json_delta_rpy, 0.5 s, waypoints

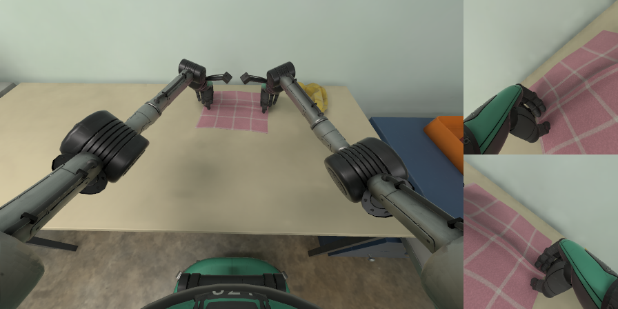R 726 -132 795, 0 0 -100, 100 -7 0, 20, tips 15 24 125, 21 59 126, 4 59 125, -13 60 121, -28 59 109. L 743 96 795, 0 0 -100, -100 6 0, 18, tips 15 -27 124, 21 -62 125, 4 -58 125, -13 -57 122, -27 -58 109. Base. Head 0 45. Camera 144 0 1255, 59 0 -81, 0 -100 0

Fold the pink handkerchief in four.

{"right": {"position": {"x": 0.7, "y": -1.5, "z": -9.4}, "rotation": {"roll": -0.5, "pitch": 0.4, "yaw": 0.0}, "grip": 0.07, "thumb": {"thumb_x": -0.1, "thumb_y": 4.1, "thumb_z": -0.8}, "index": {"index_x": 0.0, "index_y": -9.1, "index_z": -0.3}, "middle": {"middle_x": 0.0, "middle_y": -9.5, "middle_z": 0.1}, "ring": {"ring_x": 0.0, "ring_y": -8.8, "ring_z": 0.1}, "little": {"little_x": 0.7, "little_y": -10.6, "little_z": 0.1}}, "left": {"position": {"x": 0.5, "y": 2.0, "z": -10.5}, "rotation": {"roll": 0.2, "pitch": 0.5, "yaw": 0.0}, "grip": 0.16, "thumb": {"thumb_x": -0.2, "thumb_y": -0.1, "thumb_z": -0.1}, "index": {"index_x": -0.1, "index_y": -3.2, "index_z": 0.6}, "middle": {"middle_x": 0.1, "middle_y": 7.9, "middle_z": 0.8}, "ring": {"ring_x": -0.1, "ring_y": 10.8, "ring_z": 0.1}, "little": {"little_x": -0.4, "little_y": 8.2, "little_z": 0.1}}, "base": {"forward": 0.3, "left": 0.2, "turn_left": 0.0}}
